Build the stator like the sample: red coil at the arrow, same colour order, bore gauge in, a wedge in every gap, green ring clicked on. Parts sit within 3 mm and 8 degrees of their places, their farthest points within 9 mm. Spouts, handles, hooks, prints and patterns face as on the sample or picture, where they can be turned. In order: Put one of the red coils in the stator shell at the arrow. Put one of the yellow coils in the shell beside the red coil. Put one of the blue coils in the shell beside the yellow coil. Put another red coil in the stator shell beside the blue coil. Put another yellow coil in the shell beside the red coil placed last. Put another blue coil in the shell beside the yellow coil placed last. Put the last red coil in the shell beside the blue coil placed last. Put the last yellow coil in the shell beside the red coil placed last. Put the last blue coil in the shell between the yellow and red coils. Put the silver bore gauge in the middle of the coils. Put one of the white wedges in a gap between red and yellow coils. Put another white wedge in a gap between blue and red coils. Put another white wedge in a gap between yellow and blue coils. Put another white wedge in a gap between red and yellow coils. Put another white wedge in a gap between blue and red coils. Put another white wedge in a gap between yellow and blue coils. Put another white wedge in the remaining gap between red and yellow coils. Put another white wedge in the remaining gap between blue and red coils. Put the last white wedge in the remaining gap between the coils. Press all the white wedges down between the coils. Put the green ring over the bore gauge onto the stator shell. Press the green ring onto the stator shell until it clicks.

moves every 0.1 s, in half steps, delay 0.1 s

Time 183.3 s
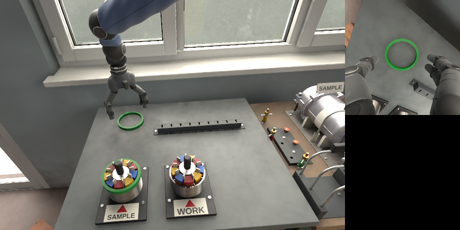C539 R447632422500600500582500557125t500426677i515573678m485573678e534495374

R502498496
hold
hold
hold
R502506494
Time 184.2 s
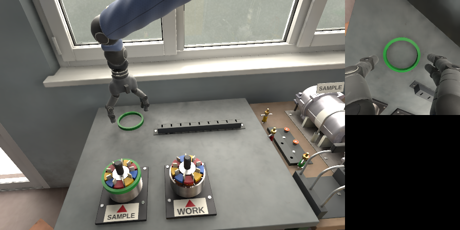C539 R447637421500600500583500557125t500426677i515573678m485573678e533497374

R500528496t500504500i500496500m500496500
R500524496t500505500i500495500m500495500
R502518496
R502508498i500495500m500495500
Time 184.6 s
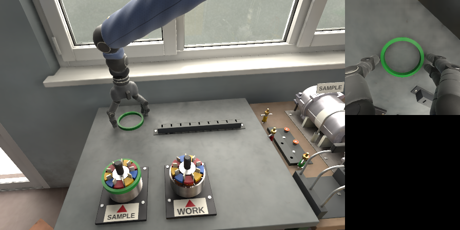C539 R447643421500600500582500557117t500430677i515569678m485569678e532503372

R502502498t500502500i500495500m500495500
Rt500502500i500495500m500495500
R500498496t500503500i500495500m500495500
Rt500499500i500499500m500499500
Rt500509501i500493501m500493501
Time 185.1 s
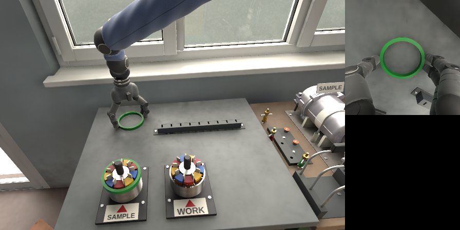C539 R447644421500600500582500557111t500431677i515565678m485564678e532503372

Rt500520501i500485501m500486501
Rt500528500i500479500m500480500
R500494498m500480500
R502482498t500528499i500477500m500478500
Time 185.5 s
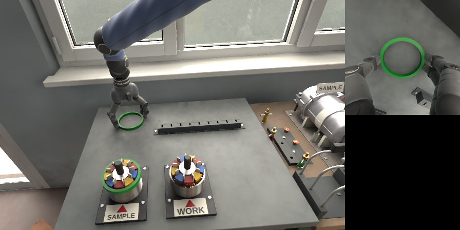C539 R447644421500600500582500557108t500433677i515564678m485563678e531503372

R504462494
R513432479
R525408461m500478499
R544400442
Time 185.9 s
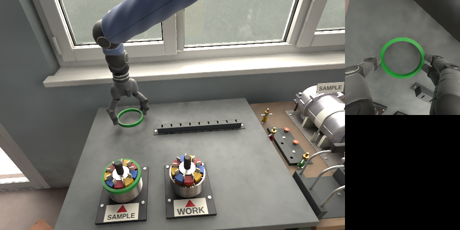C539 R449634418500600501582500557107t500433677i515563678m485563678e540492378

R555402426
R567404411
R574404397
R580422391496500498500
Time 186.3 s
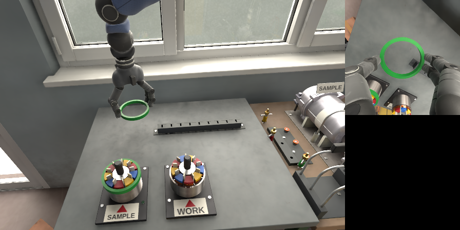C539 R462613402499600502582500557107t500433677i515563678m485562678e562474387

R582448389
R582476389
R580492389e560496512
R582500389e550500508
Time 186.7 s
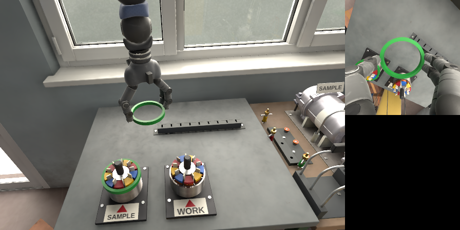C539 R479603379499600501582500557107t500433677i515563678m485562678e579469390

R582500389e546502506
R582500389e546508506
R580498393e538506505
R569502407
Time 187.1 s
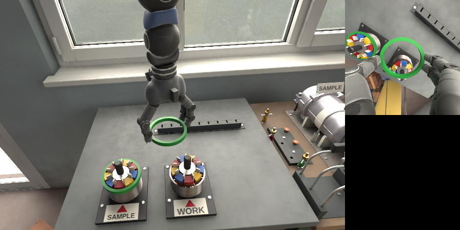C539 R495603359499600501582500557107t500433677i515563678m485562678e587468391

R551508430
R530528455
R513550477
R504558492
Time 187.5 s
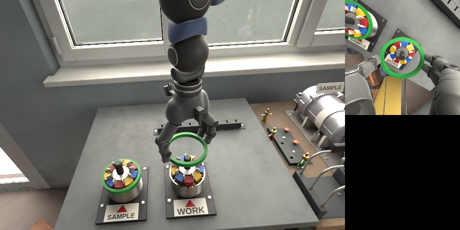C539 R507607344499600500582500557107t500433677i515563678m485562678e590474392

R500546498
R500526498
hold
R500498496
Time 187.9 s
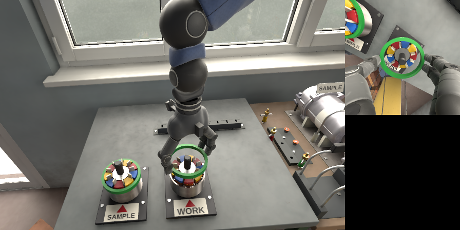C539 R507616344500600500582500557107t500433677i515563678m485562678e589479392

hold
hold
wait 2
R498498498
hold
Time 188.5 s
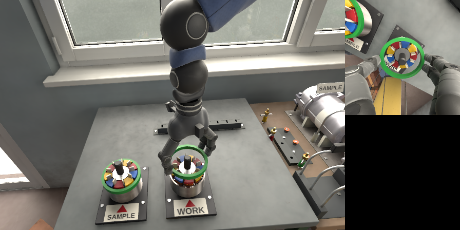C539 R507616344500600500582500557107t500433677i515563678m485562678e589479392

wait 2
R498504496
R498510496e494502502
R498516498e494508500
R498518498
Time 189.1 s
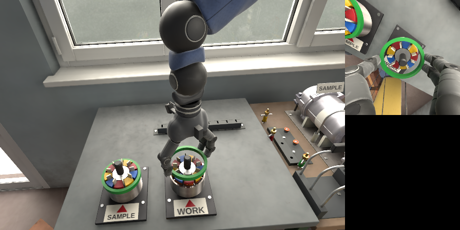C539 R507618343500600500582500557107t500433677i515563678m485562678e588480392

R500518496
R500520496502500500500
R500518498
R500518498
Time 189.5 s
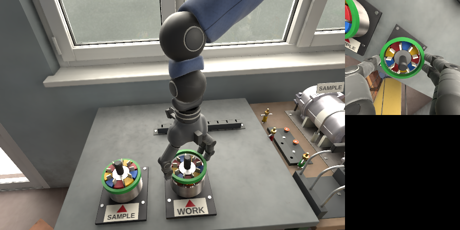C539 R506623343500600501582500557107t500433677i515563678m485562678e587483392

R500516498
R500514498
R500512498
R500510496
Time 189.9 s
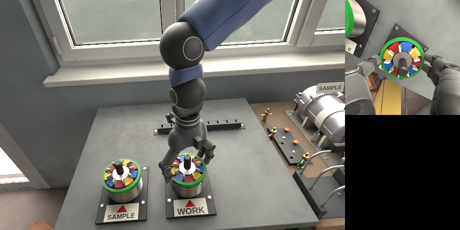C539 R507627343500600500582500557107t500432677i515563678m485562678e586486392

R498510498
R498516498
R498520498
R498522500
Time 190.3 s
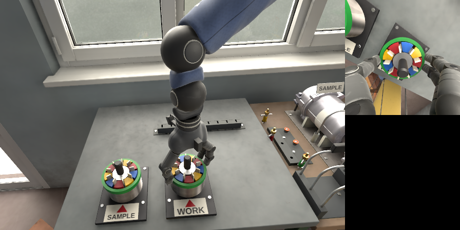C539 R507628343500600501582500557107t500433676i515563678m485563678e586487392

hold
hold
hold
R500520500
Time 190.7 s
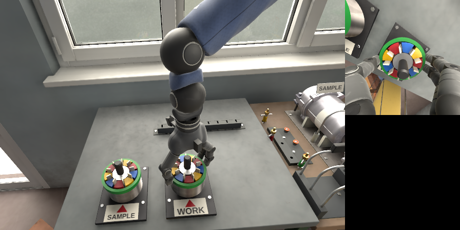C539 R507628343500600501582500557107t500433676i515563678m485563677e586487392

R500522500
R500522500
R498520500
hold
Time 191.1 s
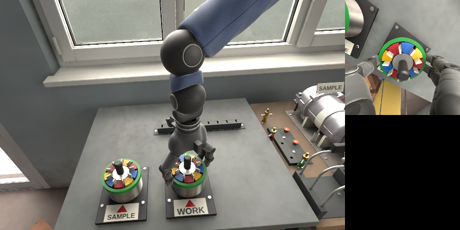C539 R507629343500600501582500557107t500433676i515563678m485563677e586488392

hold
hold
R500520498
R500524500
R500524500
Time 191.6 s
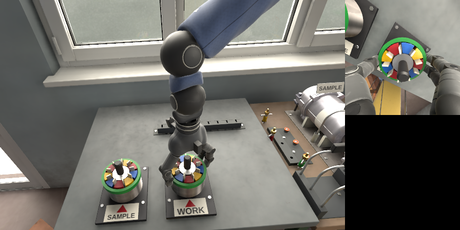C539 R507630343500600501582500557107t500433676i515563678m485563677e586489391

R500520500
Ri500482499
hold
hold
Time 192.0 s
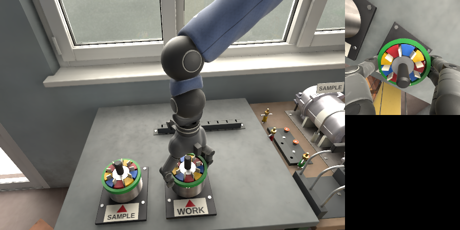C539 R507633344500600500582500557101t500436676i515559678m485560678e586490391

hold
R500502496t500519500i500487500m500485500
R500498496t500506500i500495500m500495500
Rt500499500i500501500m500501500
R500498496t500498500i500502500m500502500
Rt500497500i500503500m500503500
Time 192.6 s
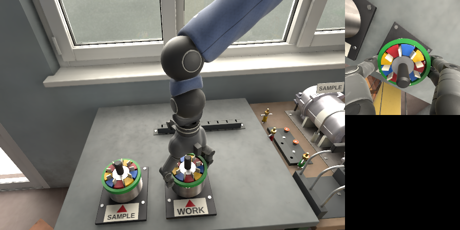C539 R507633343500600501582500557105t500434676i515561678m485562677e586490391

Rt500497500i500504500m500504500
Rt500488500i500513500m500512500
Rt500490500i500511500
Rt500495500m500507500
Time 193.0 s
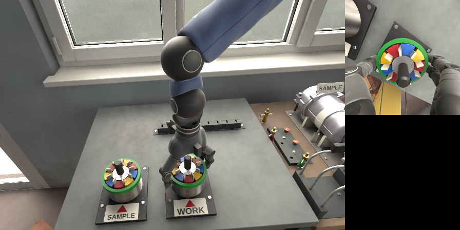C539 R507632343500600501582500557125t500424676i515571678m485572678e586490391

Rt500501500
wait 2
R498488498
R498476498
R498460498
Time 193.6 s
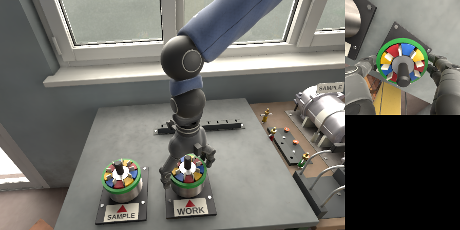C539 R506631343500600501582500557126t500425676i515573678m485573678e586489392

R498452496e504464502
R498456498498500498500
R498470498
R498484498
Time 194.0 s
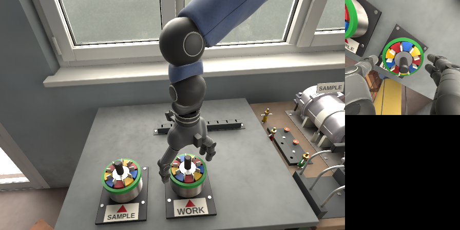C539 R506622343500600500582500557126t500425676i515573678m485573678e587482392

hold
hold
Rt500505500i500496500m500495500
Rt500513500i500488500m500487500
Rm500487500
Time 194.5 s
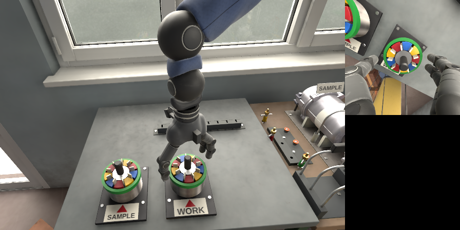C539 R506621343500600500582500557121t500427676i515572678m485571678e587482392

Ri500489500m500494500
Rt500504500i500495500m500495500
Rt500495501i500499500
Rt500504501i500493500m500489500
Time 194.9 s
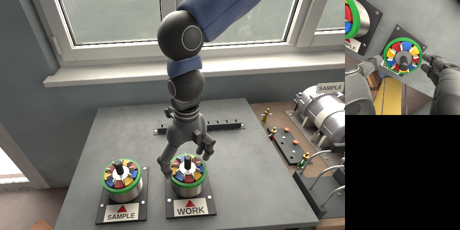C539 R506621343501600500582500557100t500438676i515560678m485560678e586482392

Rt500503500i500499500m500499501
Rt500507500i500496500m500497501
Rt500501499i500502500m500504500
hold
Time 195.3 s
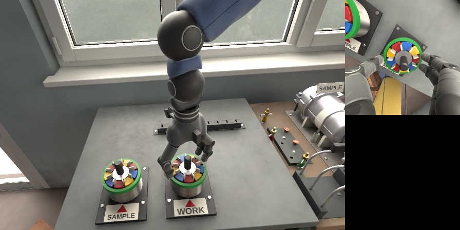C539 R506621343501600500582500557093t500441677i515557678m485557678e586482392

hold
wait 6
R500504498
R500510498
R500514496
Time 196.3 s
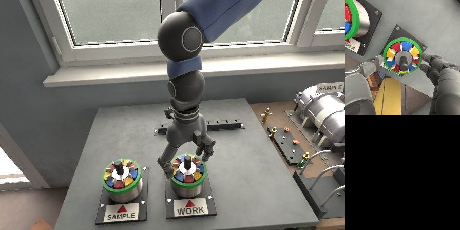C539 R506623343501600500582500557096t500440676i515558678m485558678e586483392

R500514496
R500514498
R500512498
R500512498
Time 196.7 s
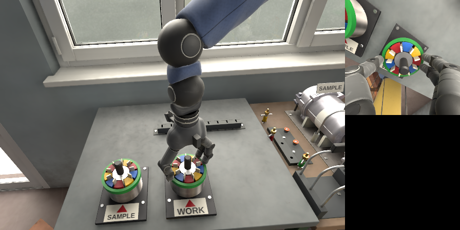C539 R506625343501600500582499557096t500440676i515558678m485559678e585485392

hold
Rt500500501
Rm500500501
R500512498t500501501i500500501
R500516498
R502520498
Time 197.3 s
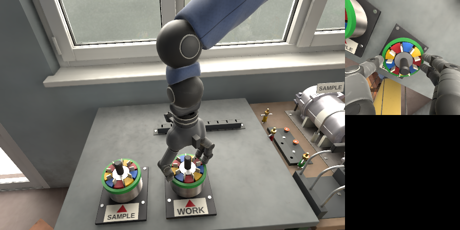C539 R506625343501600500582499557097t500440677i515559678m485559678e585485392

Rm500499501
hold
hold
R502518500i500500502
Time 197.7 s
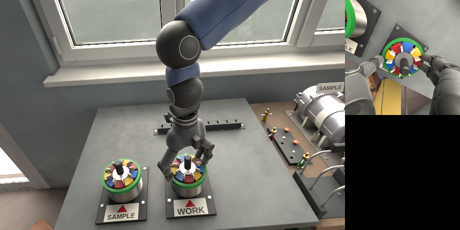C539 R506625343501600501582498557097t500439677i515559677m485559678e584485391

R502512500m500499501
R502502500t500502501i500499502
R502480500m500499500
R500448498m500499500
R500422496t500502500i500499500e520450501
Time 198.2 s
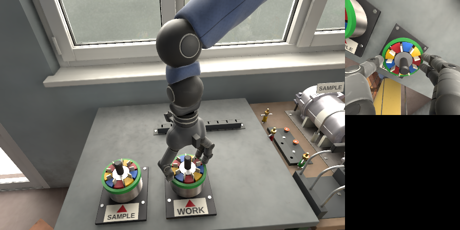C539 R506623344501600500582499557095t500441677i515558679m485558679e587482392

R500412494t500506499i500496499m500496500e520438501
R498412494t500500499i500502499m500500499
R498416496500500500500t500497499i500502499m500501499
R500434498m500503500
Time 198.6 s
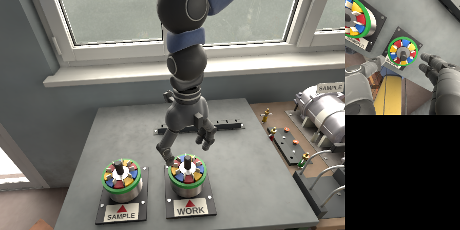C539 R506604343500600500582500557090t500444677i515557679m485556678e590469392

R500454498
R498474498
hold
hold
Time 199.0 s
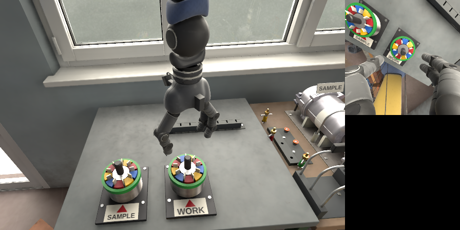C539 R506595343500600500582500557096t500440676i515559678m485559678e591465391

hold
R500498498
hold
hold
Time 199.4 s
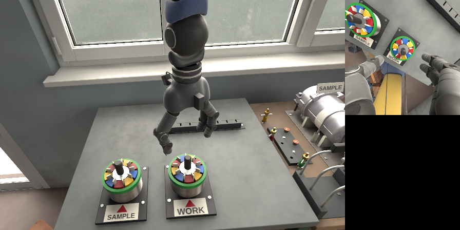C539 R506596343500600500582500557096t500440676i515559678m485559678e591465391

hold
hold
hold
hold
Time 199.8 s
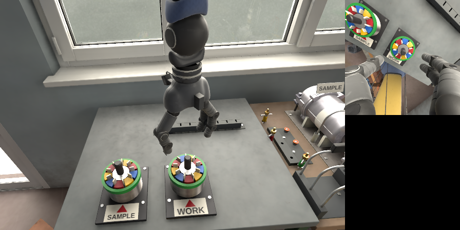C539 R506596343500600500582500557096t500440676i515559678m485559678e591465391

hold
hold
hold
hold
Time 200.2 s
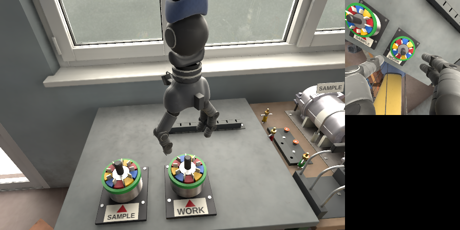C539 R506596343500600500582500557096t500440676i515559678m485559678e591465391

done
